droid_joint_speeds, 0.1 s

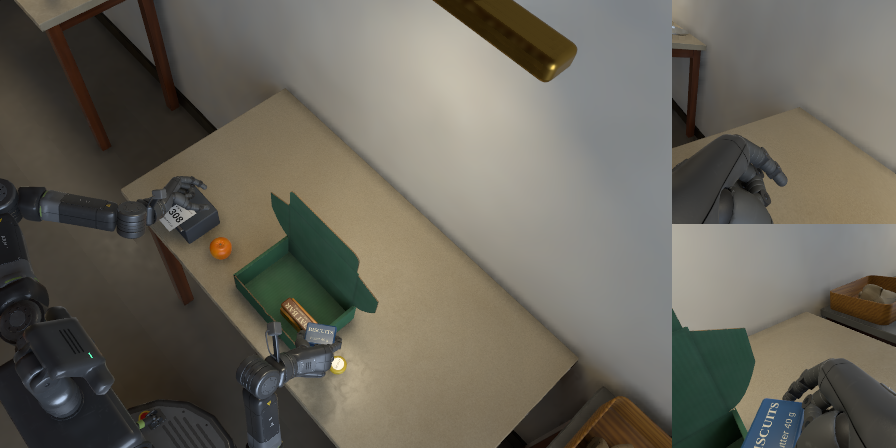R joints 39 14 -19 130 -1 -106 85, 519 -161 188, 57 44 -70, 64 -77 4, 47, tips 15 3 125, 15 86 126, 6 45 63, -10 42 56, -22 42 51. L joints 102 78 -105 125 25 -60 149, 536 343 172, 71 -40 -58, -49 -87 0, 31, tips 15 -15 124, 15 -78 125, 7 -44 74, -10 -40 66, -21 -39 60. Torso joints 247. Base. Camera 169 -504 1568, 36 35 -86, 75 -65 6

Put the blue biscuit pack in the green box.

[0.25, -0.05, -0.49, -0.50, 0.45, 0.49, -0.08, 0.67, 0.000, 0.000, 0.000, 0.000, 0.000, 0.000, 0.000, 0.000, 0.000, 0.000, 0.000, 0.000, 0.000, 0.000, 0.000, 0.00, 0.00, 0.00, 0.00, -0.01, 0.00, 0.01, 0.68, 0.000, 0.000, 0.000, 0.000, 0.000, 0.000, 0.000, 0.000, 0.000, 0.000, 0.000, 0.000, 0.000, 0.000, 0.000, 0.001, 0.000, 0.000, 0.00]
